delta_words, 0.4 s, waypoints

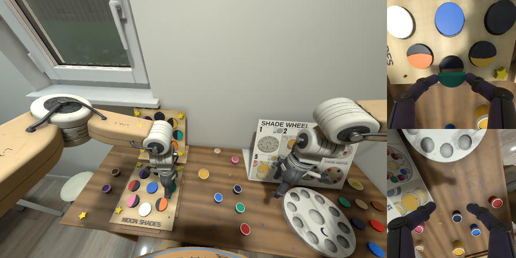R 301 476 203, 0 100 0, -50 0 -87, 52, tips 0 -35 146, 0 34 147. L -96 566 234, -1 100 0, 11 1 99, 44, tips 0 31 146, 0 -29 146. Base. Camera 622, 0 69 72, 100 0 0

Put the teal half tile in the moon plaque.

R left 1 open 1t500500500i500500500 L down 1 tipaway 0 close 15t500492498i500512497 B500500500
